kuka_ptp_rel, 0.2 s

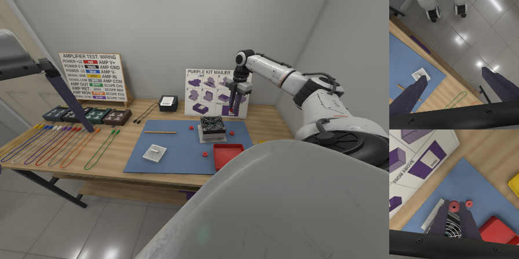R joints 47 80 -38 68 81 -96 -91, 390 -644 138, 0 0 -100, -97 26 0, 23. L joints 125 11 -98 77 124 -97 66, 441 15 363, 0 0 -100, 0 100 0, 128. Torso joints 394. Base. Head -47 43. Camera 127 -60 548, 50 -53 -68, -73 -69 0

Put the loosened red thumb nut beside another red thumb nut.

R: PTP_REL {A1 -6.58, A2 1.66, A3 -1.11, A4 -0.75, A5 3.57, A6 7.20, A7 20.32}
R: GRIP(0.0)
L: PTP_REL {A1 -0.02, A2 -0.03, A3 -0.01, A4 -0.05, A5 -0.01, A6 0.00, A7 -0.02}
